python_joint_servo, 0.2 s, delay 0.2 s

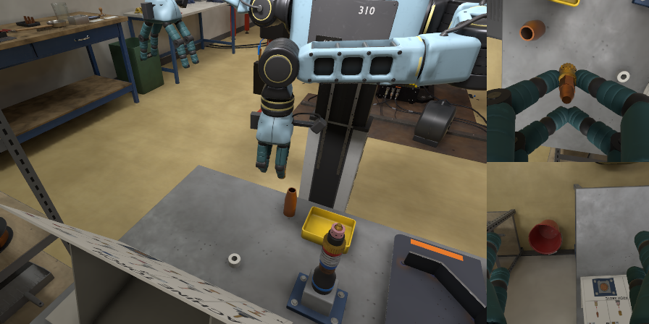R joints 6 108 12 117 -66 98 120, 365 -372 347, 0 0 -100, 0 100 0, 112, tips 19 -66 131, 19 66 131, -19 66 131, -19 -66 131. L joints 91 8 -95 81 -89 86 87, 462 -39 185, 0 0 -100, 97 23 0, 8, tips 19 12 130, 19 -13 130, -19 -5 127, -19 5 127. Torso joints 788. Base. Camera 914 136 554, -71 -39 -59, -48 88 0
right.servo_j([0.103, 1.876, 0.213, 2.042, -1.153, 1.702, 2.089])
right.gripper.move(0.112)
right.move_thumb(0.019, -0.066, 0.131)
right.move_index(0.019, 0.066, 0.131)
right.move_middle(-0.019, 0.066, 0.131)
right.move_ring(-0.019, -0.066, 0.131)
left.servo_j([1.587, 0.132, -1.651, 1.417, -1.547, 1.498, 1.517])
left.gripper.move(0.008)
left.move_thumb(0.019, 0.012, 0.130)
left.move_index(0.019, -0.013, 0.130)
left.move_middle(-0.019, -0.005, 0.127)
left.move_ring(-0.019, 0.005, 0.127)
torso.move(0.788)
base.move(0.000, 0.000, 0.000)

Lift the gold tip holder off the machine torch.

right.servo_j([0.102, 1.879, 0.216, 2.040, -1.150, 1.703, 2.089])
left.servo_j([1.451, -0.021, -1.766, 1.431, -1.660, 1.362, 1.009])
left.gripper.move(0.000)
left.move_thumb(0.018, -0.007, 0.120)
left.move_index(0.018, 0.016, 0.113)
left.move_middle(-0.019, 0.014, 0.115)
left.move_ring(-0.019, -0.014, 0.115)
torso.move(0.787)
